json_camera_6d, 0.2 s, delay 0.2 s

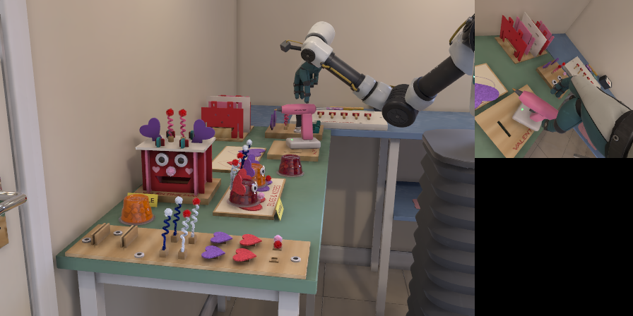R 213 -199 1654, 1 96 28, -17 -28 95, 60, tips 15 9 125, 24 84 125, 7 85 125, -10 40 66, -21 39 59. Base. Camera 434, 0 -96 -27
{"arm": {"position": [0.213, -0.199, 1.654], "rotation": [-0.986, 0.053, -0.160, -0.168, -0.279, 0.945], "gripper": 0.060, "thumb": [0.015, 0.009, 0.125], "index": [0.024, 0.084, 0.125], "middle": [0.007, 0.085, 0.125], "ring": [-0.010, 0.040, 0.066], "little": [-0.021, 0.039, 0.059]}, "base": [0.000, 0.000, 0.000]}

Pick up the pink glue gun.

{"arm": {"position": [0.245, -0.200, 1.638], "rotation": [-0.888, 0.371, -0.271, -0.434, -0.484, 0.760], "gripper": 0.061, "thumb": [0.014, 0.009, 0.125], "index": [0.024, 0.085, 0.125], "middle": [0.006, 0.085, 0.125], "ring": [-0.010, 0.040, 0.065], "little": [-0.021, 0.039, 0.059]}, "base": [0.000, 0.000, 0.000]}
